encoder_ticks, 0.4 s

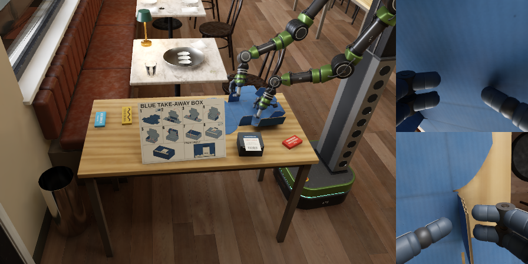R joints -6 28 45 39 -60 76, 668 -117 55, 26 -9 -96, -4 -100 8, 20, tips 0 -19 128, 12 18 130, -12 18 130. L joints -23 15 58 -28 -58 -69, 570 24 13, 22 -39 -89, 38 88 -29, 40, tips 0 28 129, 12 -29 130, -12 -30 130. Torso joints 779. Base. Camera 1266 1472 1173, -18 -74 -65, -98 21 3
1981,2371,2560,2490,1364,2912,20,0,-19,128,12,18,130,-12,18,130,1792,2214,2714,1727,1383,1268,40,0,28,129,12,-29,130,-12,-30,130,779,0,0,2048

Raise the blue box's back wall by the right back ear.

1982,2383,2533,2495,1374,2898,6,0,-11,129,12,10,130,-12,11,130,1796,2225,2675,1740,1409,1268,56,0,44,136,12,-29,130,-12,-30,130,778,0,0,2048
